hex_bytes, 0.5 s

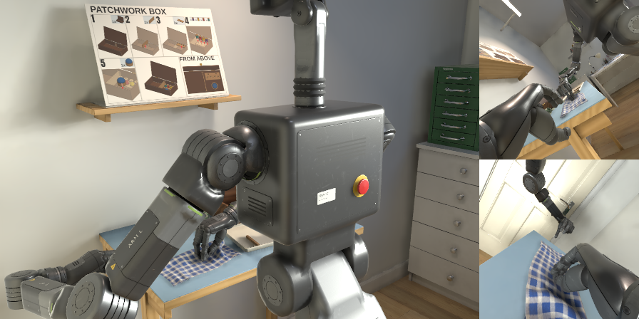R -115 587 1122, -38 88 -28, -71 -47 -52, 0, tips 15 42 123, 24 49 125, 7 50 125, -10 41 60, -21 40 55. L -310 562 962, 60 65 47, -51 76 -40, 50, tips 15 -14 124, 24 -79 125, 6 -79 125, -10 -40 66, -22 -39 59. Base. Camera 604, 0 26 97, 100 2 0

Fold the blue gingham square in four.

8028E787B800800800FFF8008227F27FA7EE7FB7FA7EE7FA7FB8117D57F980F7E680080080080080080079D800800800800800800800800800800800800800800800800800800
